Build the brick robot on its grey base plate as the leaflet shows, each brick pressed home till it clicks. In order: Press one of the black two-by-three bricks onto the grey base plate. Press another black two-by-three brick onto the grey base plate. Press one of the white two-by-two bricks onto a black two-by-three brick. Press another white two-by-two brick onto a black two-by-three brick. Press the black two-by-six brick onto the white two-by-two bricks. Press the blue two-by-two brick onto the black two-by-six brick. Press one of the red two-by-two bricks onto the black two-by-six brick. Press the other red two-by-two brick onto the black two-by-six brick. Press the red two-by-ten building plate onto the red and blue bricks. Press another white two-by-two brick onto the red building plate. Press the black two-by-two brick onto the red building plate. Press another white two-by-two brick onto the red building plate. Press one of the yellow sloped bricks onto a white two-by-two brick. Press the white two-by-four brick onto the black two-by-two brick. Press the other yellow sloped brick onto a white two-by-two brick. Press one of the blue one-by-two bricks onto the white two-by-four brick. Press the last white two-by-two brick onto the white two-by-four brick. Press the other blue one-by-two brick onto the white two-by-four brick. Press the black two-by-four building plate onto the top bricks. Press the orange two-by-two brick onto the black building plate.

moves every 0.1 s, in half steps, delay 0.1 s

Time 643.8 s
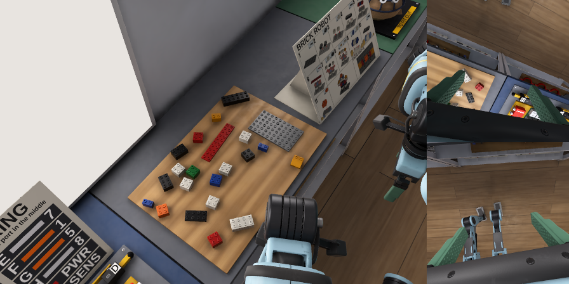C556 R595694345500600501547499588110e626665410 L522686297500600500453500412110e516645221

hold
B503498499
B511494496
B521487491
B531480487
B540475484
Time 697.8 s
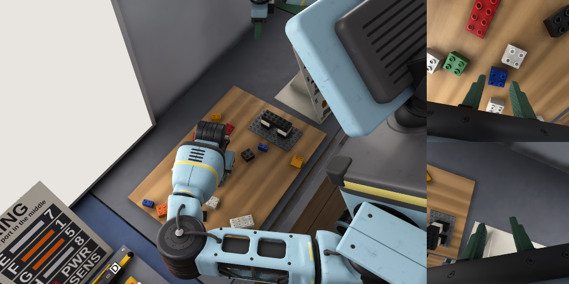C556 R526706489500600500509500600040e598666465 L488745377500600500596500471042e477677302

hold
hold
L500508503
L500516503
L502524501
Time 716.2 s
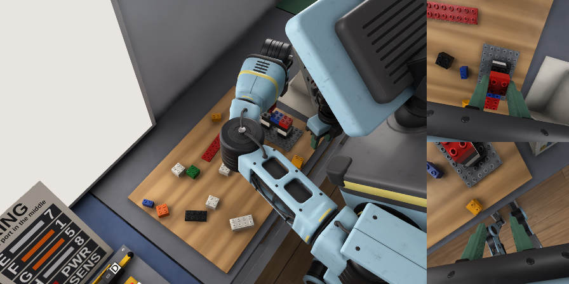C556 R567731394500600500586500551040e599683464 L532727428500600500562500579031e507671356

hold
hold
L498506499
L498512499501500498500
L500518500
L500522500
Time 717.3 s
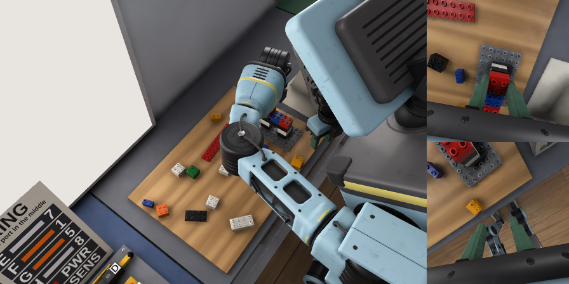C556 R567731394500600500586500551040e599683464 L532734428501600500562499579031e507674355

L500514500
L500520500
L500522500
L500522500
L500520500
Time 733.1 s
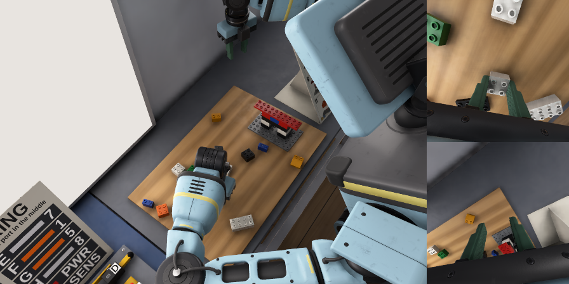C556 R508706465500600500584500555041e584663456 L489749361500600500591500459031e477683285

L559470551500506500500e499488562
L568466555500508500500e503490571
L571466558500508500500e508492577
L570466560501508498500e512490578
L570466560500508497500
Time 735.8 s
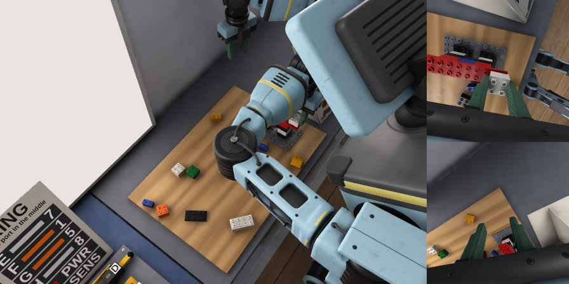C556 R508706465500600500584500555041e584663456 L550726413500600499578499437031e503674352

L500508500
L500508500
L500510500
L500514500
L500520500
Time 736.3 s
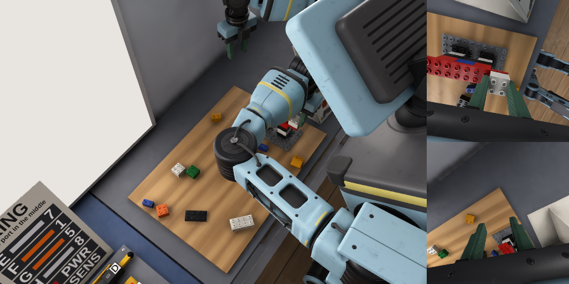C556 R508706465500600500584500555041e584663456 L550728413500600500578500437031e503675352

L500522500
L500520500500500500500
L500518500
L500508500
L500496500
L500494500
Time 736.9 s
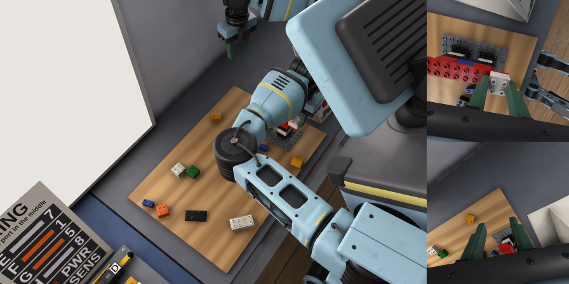C556 R508706465500600500584500555041e584663456 L550729413500600500578500437031e503676352

hold
hold
hold
L500502500
L500504500500500500510
hold
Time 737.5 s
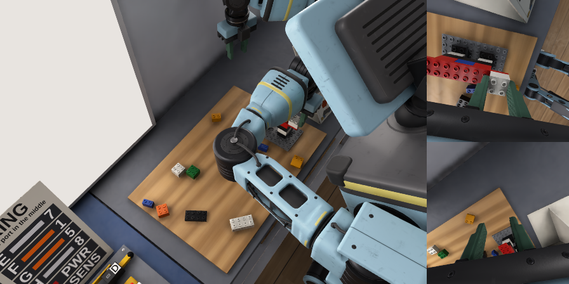C556 R508706465500600500584500555041e584663456 L550728413500600500578500437031e503675352

hold
hold
L500498500
L500486500
L498470499
L488454492500492500500
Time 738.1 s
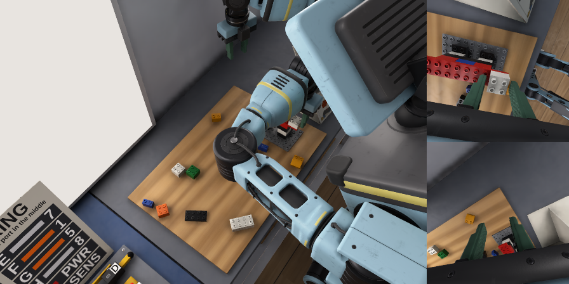C556 R508706465500600500584500555041e584663456 L550727413500600500578500437041e503675352

L473442485500482500500
L450450473500474500500
L427468459500470500500e447478445
L415490452500468500500
R500500497 L414506450500468500500
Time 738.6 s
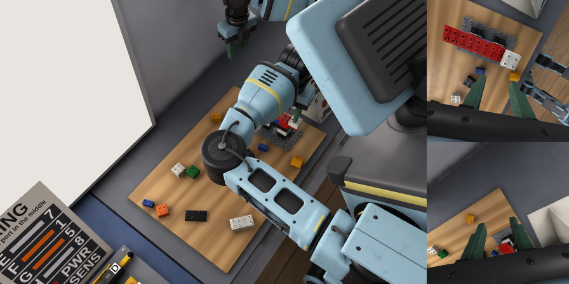C556 R508706465500600500584500555041e584663456 L540715407500600500588500452041e495668344

R500506487 L414516450498468499500
R501514474 L414518450497468500500
R504522456 L414518450499468502500
R505528439 L414520450500468500500
R505538423 L414520450500468500500
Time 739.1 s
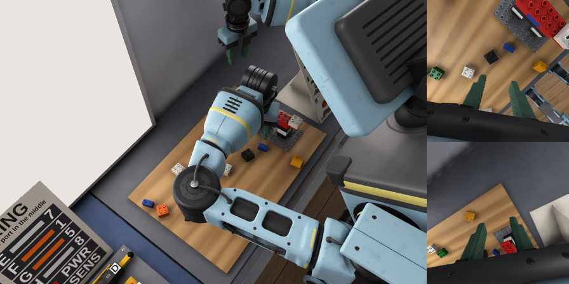C556 R509710457500600500584500555041e585666457 L514719392500600500599500485041e481671319

R507542414 L415518452499468502500
R508544410 L414518453499468502500
R508544410e492520494 L414520453500468500500
R507546409 L412520449500468500500
R505544410 L416520450500470500500
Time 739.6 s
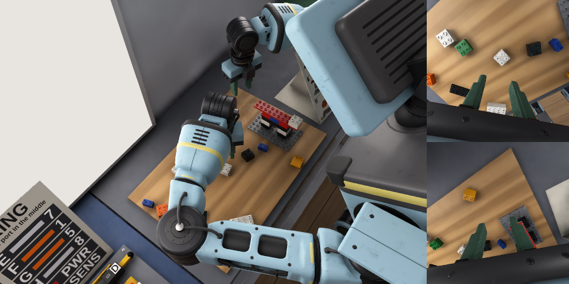C556 R511722433500600500584500555041e584673456 L490724378500600501599500516041e476674300

R507546409 L423522455499472502500
R508544410 L433522461499474502500e498502462
R508548410 L452522473500480500500e499500473
R506550416 L472520484500488500500
R507550430 L485512493499494502500
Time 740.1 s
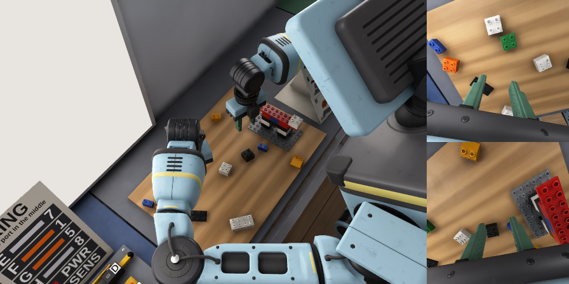C556 R513735408500600500584500555041e578681449 L472730368501600500592499538041e476676290

R506546447
R502538467
R501530483e494510492
R501516496
hold
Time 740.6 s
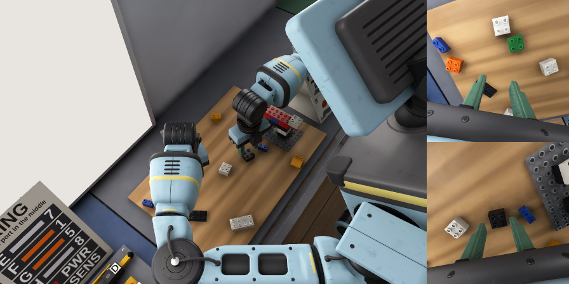C556 R514745398500600500584500555041e575686445 L471731367500600500592500540041e476676290

hold
R500500500
R500502500
R500508500
R500516503
R500524503
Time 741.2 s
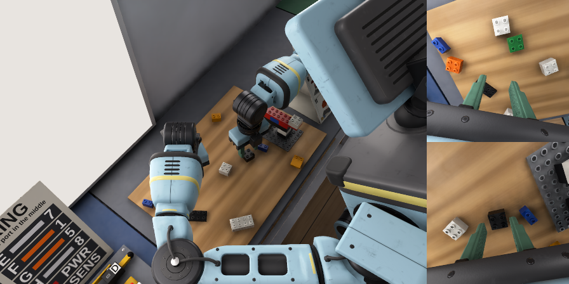C556 R514746398500600500584500555041e575686445 L471731367500600500592500540041e476676290

R500526500
R500520500
R500512500
R500506500
hold
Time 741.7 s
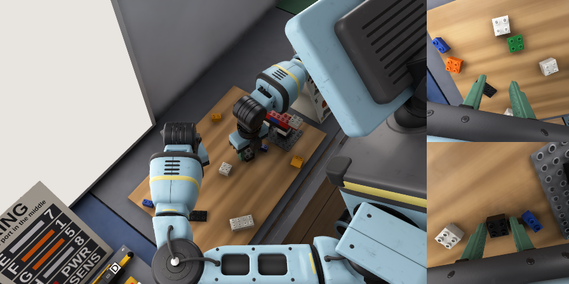C556 R514752398500600500584500555041e576690444 L471731367500600500592500540041e476676290

hold
R500500500500498500460
hold
hold
hold
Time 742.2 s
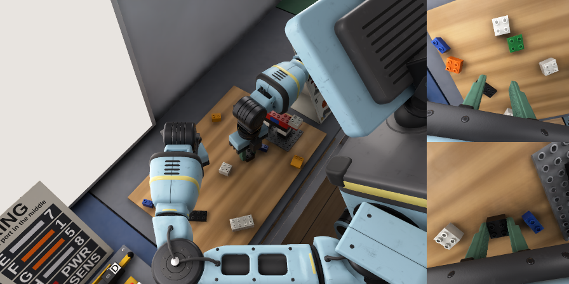C556 R514752398500600500583500556031e576690444 L471731367500600500592500540041e476676290

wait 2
R500486500 L496506507500494500500
R502470501 L490512518500488500500
R508452509500496500500 L483520530500482500500
R517436520500490500500 L476528540500476500500
R532430533500484500500e527454539 L469534549500470500500
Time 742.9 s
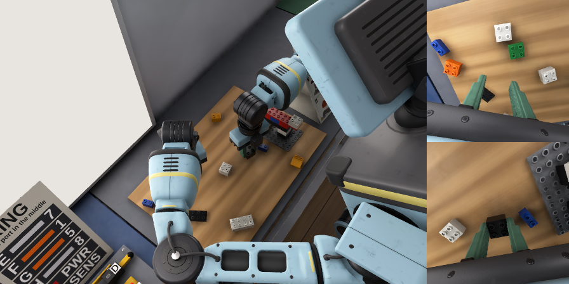C556 R515746399500600500582500557030e576687446 L469734371500600500588500547041e476677294

R545432546500482500500e544458548 L465536554502466501500
R556438558501480498500e554464551 L470534551502468501500
R560446562500480497500 L477530543500474503500
R562458560498480499500 L481522531500482503500
R557468556500482500500 L485512521502488501500
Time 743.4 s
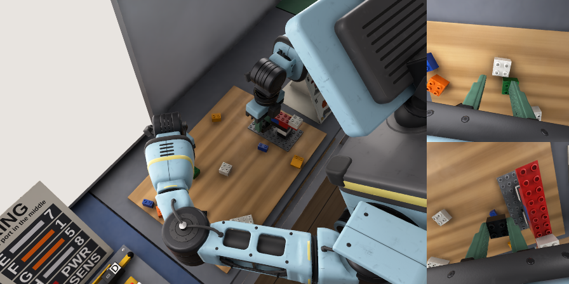C556 R528728412500600500572500570030e589677459 L461743384500600500571500570041e479682310

R543486545501488498500 L492506509
R526500528500492497500 L499502502500498500500
R515510516498494499500 L500500500
R508514506500496500500 L500500500
R503510503
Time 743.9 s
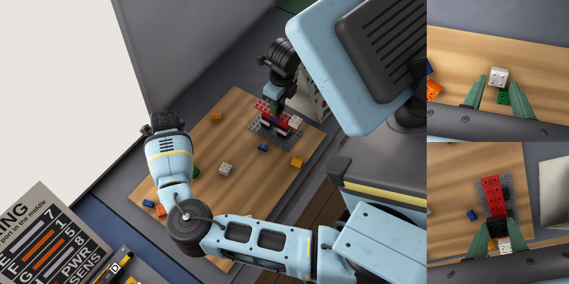C556 R538725423500600500563500578030e602676466 L459745387500600500567500574041e480683313

hold
hold
R500504500 L500508500
R502508501 L500516500
R502510501 L500524500
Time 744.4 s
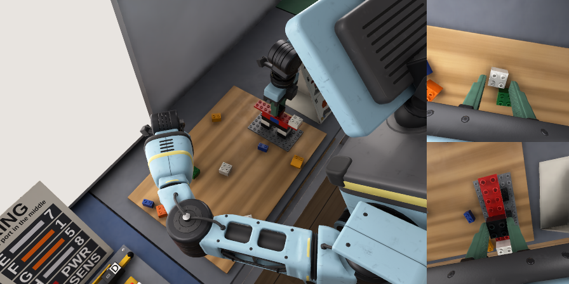C556 R538727423500600500563500578030e602676466 L459746387500600500567500574041e480683313

R499510502 L500524500
R500508500 L500520500
R500508500 L500512500
R500512500 L500506500
R500514500
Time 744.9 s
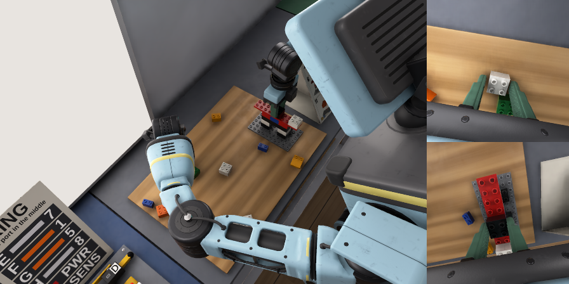C556 R538729423500600500562500578030e602678466 L459751387500600500567500574041e481686314

R500520500e498502499
R500522500501500498500
R500522500
R500520500 L499502502
R500508500
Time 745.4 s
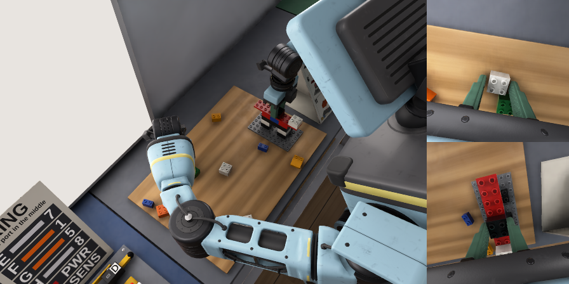C556 R538730423500600500563500578030e602677466 L459751387500600500567500574041e481686314

R500498500
R500496500
hold
R500496500
hold
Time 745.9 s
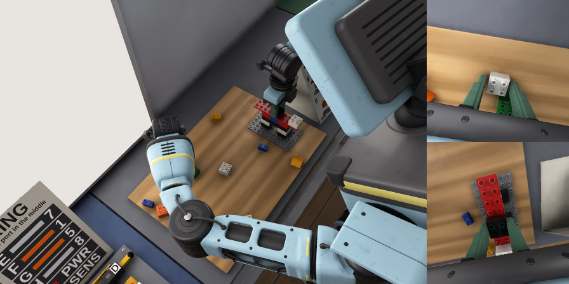C556 R538729423501600501562499578030e602677466 L459751387500600500567500574041e481686314

hold
hold
R500502500
R500504500500500500510 L500500500500500500460
hold
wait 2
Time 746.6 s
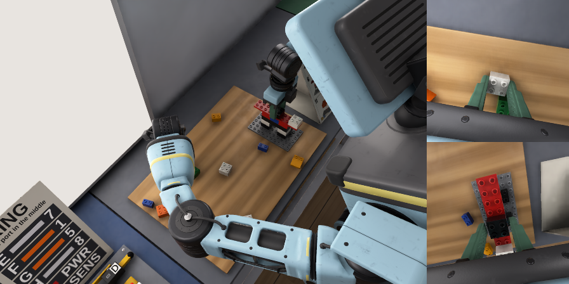C556 R538730423501600501562499578040e602677466 L459751387500600500567500574031e481686314

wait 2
R500486500
R501472498500498500500 L500498500
R503464497500490500500 L500488500
R503462497500480500500 L500472500
R504460493500472500500 L502450501
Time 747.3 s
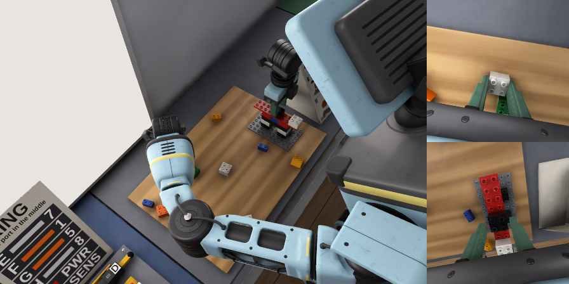C556 R538725423500600501560499580040e602675466 L459750387500600500567500574031e480685314

R504460485500468500500 L505434504
R508464478500464500500 L513420509500498500500
R511470472500464500500 L527418518
R514480465500464500500e488484495 L544426532500498500500
R517494462500464500500e487490494 L559442542
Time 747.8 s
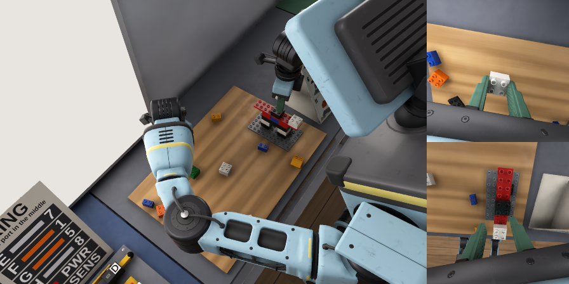C556 R540714418500600501532499595040e600670466 L462731389500600501566500575031e479677314

R517504462500466500500e490500494 L571464550498498499500e515478544
R515510460500466500500 L580480555
R515516460498464499500 L580496555500498500500
R515518463498464499500 L580502555
R514520465500464500500 L581500556
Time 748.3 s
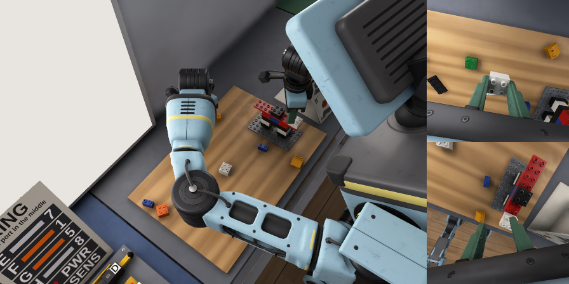C556 R545716407500600501498499600040e596670464 L481722403500600500565500576031e483672326

R514524465500464500500 L581500556500498500500
R513526466500466500500 L580500555
R513530469500466500500 L580500555
R511532472499464502500 L580500555
R511534475499464502500 L580500555502498501500
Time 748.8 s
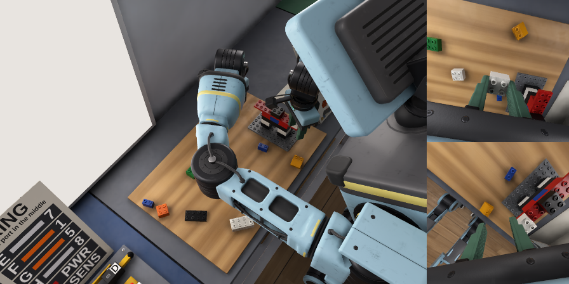C556 R549722398500600501465499594040e592674461 L504722418500600500564500577031e494672342

R511538478500464500500 L577502552
R508538481500466500500e491514492 L568506547501498498500
R506540484500466500500 L551508536
R503540487500464500500 L533508523
R503542490500464500500 L520508514
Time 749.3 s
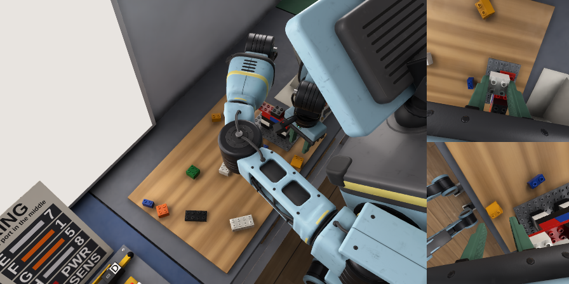C556 R551733392500600500435500576040e590680459 L523723431500600500563500578031e507673356

R504544493500466500500 L512510508
R502538494500470500500
R500532497500474500500
R500522500500482500500
R500514500500488500500
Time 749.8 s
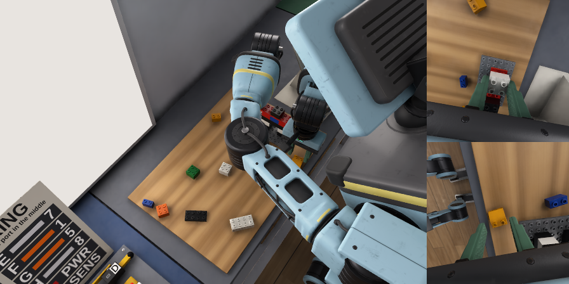C556 R552743390500600500415500553040e589685458 L526725433501600500563499578031e510673358

R500508500500494500500
hold
hold
hold
R502508501 L500508500
R503518503 L500514500
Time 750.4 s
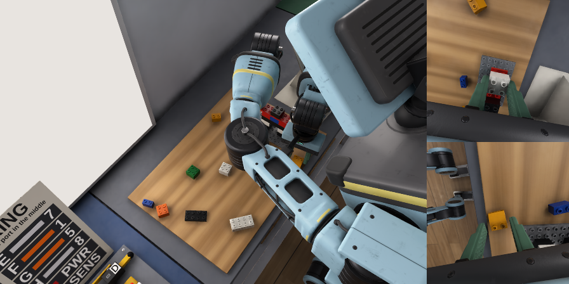C556 R552746390500600500412500548040e589686458 L526725433501600500563499578031e510673358

R503524503 L500514500
R502524501 L500510500502500501500
R500520500 L500512500
R500514500 L501516498
R500508500 L501520498
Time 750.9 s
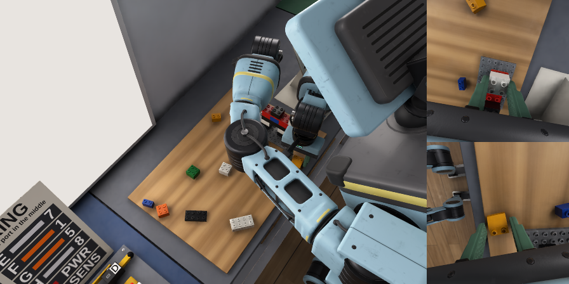C556 R553751391500600500412500548040e591689458 L526728433500600501563499578031e510675358

L501522498
L501522498
L501520498
L500508500
L500498500
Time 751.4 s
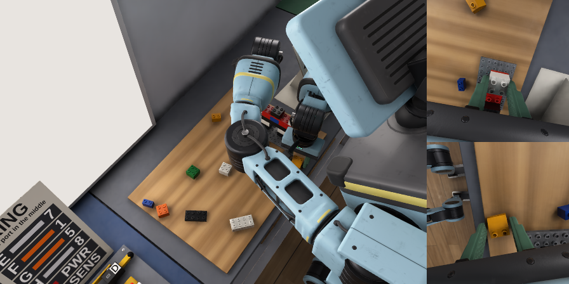C556 R553752391500600500412500548040e591690457 L526729433500600501563499578031e510675358

L500496500
hold
hold
hold
L501500498
R500500500500500500460 L501502498500500500510
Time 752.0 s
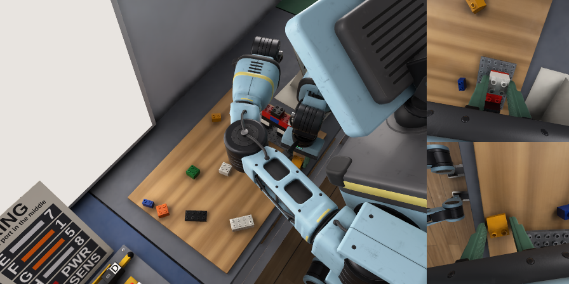C556 R553752391500600500412500548040e591690457 L526728433500600501563499578031e509675357

L500502500
hold
hold
hold
hold
R500486500 L500488500
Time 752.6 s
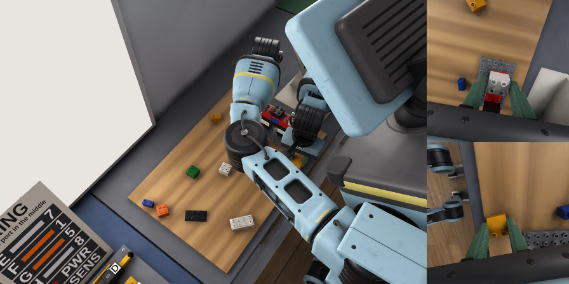C556 R553752391500600500412500548030e591690457 L526728433500600501563499578041e510675357

R500470500500498500500 L500472500498498499500
R498464499500490500500 L495452496500494500500
R500462500500480500500e493470502 L491442489500488500500
R500460500500472500500e495462506 L474446472500482500500
R499460502500466500500e496468505 L456462452498478499500
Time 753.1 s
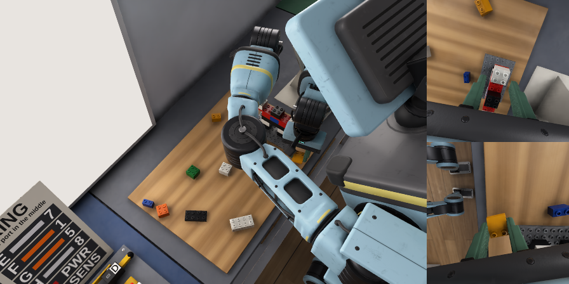C556 R553742391500600500407500536030e590683458 L523716430500600501556499583041e506669355

R499460502500464500500e497472503 L444494442498476499500
R499460504500466500500 L444526439500478500500
R499460507500464500500 L447544442500478500500
R499462510500464500500 L449550443497476500500
R498462512500464500500 L453548450497478500500
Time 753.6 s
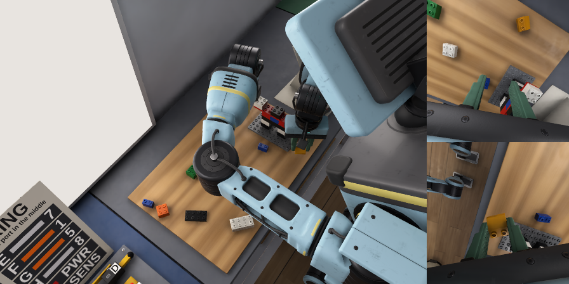C556 R552732392500600500400500505030e590677460 L510721416500600501538499592041e493672342

R500462516500464500500 L461546456498482499500
R499462520500464500500 L472538468500486500500
R499466523500464500500 L483528483500490500500
R498470527500464500500 L492514494
R498476530500464500500
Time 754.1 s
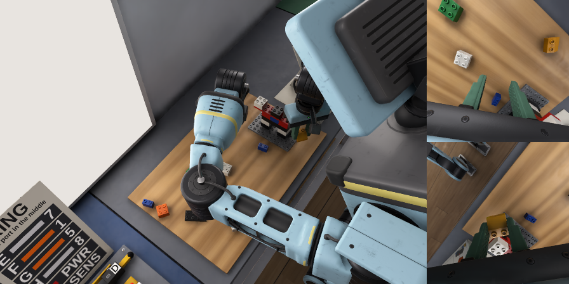C556 R552722397500600499404500470030e593670462 L501731407500600500525500597041e487678331

R497480534502466501500
R496484539502466501500
R498490540500464500500
R498496540500464500500e530494515
R499504536501468498500e524498512
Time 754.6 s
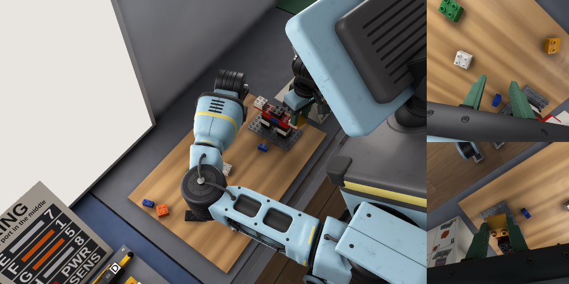C556 R551718407500600499420499440030e600668466 L501731407500600500525500597041e487678331

R498510530503470500500e519502508
R499512520502476501500
R499514510500484500500
R500512503500490500500
R498508499500494500500
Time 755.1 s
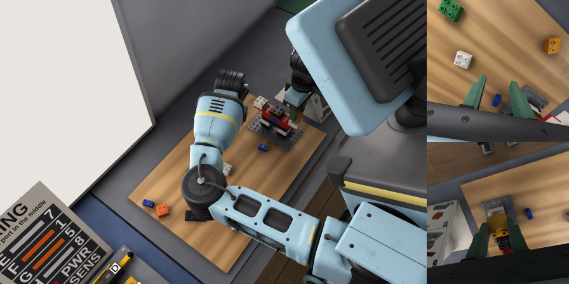C556 R551721413500600500436500424030e605668468 L501731407500600500525500597041e487678331

L500500500
R500500500
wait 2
R502504501
R503506500
R503508500501500498500
